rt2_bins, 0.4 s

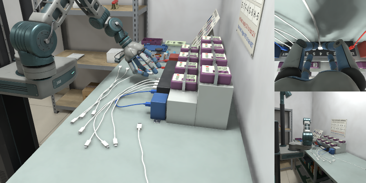R 494 250 866, 66 0 -75, 53 71 47, 55, tips 0 -21 156, 20 0 156, 0 53 167, -54 0 167. Base. Camera 743 -795 1276, -26 86 -44, 96 28 -1

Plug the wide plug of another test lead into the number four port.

0 126 128 122 129 123 126 191 128 128 128 128 128 128 128 128 128 128 128 128 128 128 128
